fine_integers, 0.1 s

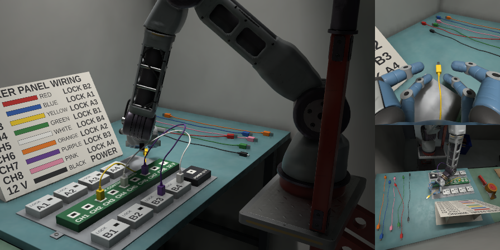R 847 -41 55, 50 -71 -50, -82 -58 0, 47, tips 18 -30 130, 18 32 130, -18 19 147, -18 -19 147. Base. Camera 50 986 533, 50 -81 -31, -85 -53 1
84673,-4094,5547,21132,-10968,12232,4651,1835,-3045,12995,1842,3206,13034,-1842,1919,14692,-1842,-1947,14714,0,0,0

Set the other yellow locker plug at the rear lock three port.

84796,-4363,5352,21173,-10952,12254,4623,1840,-2973,12973,1842,3173,12990,-1842,1929,14688,-1842,-2003,14736,1,-3,-1
